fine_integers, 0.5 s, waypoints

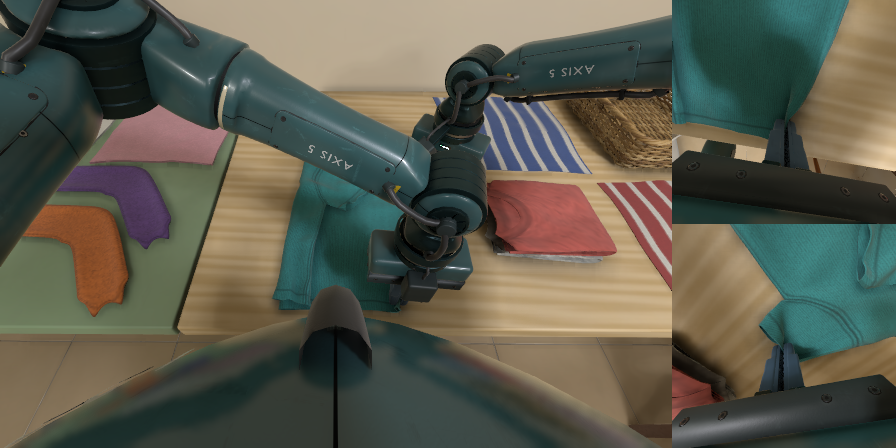R 518 -175 15, 3 4 -100, 52 85 5, 3. L 300 -89 14, 1 5 -100, -7 -100 -6, 3. Base. Head 0 52. Camera 104 0 428, 62 0 -79, 0 -100 0
51828,-17510,1470,8485,30026,771,302,30032,-8936,1429,-30842,1141,-95,265,0,0,0,-10,9061

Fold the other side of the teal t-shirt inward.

51972,-16416,4467,6102,30813,58,479,30014,-9457,2471,-31343,1154,-119,422,-1,-2,0,9,9055
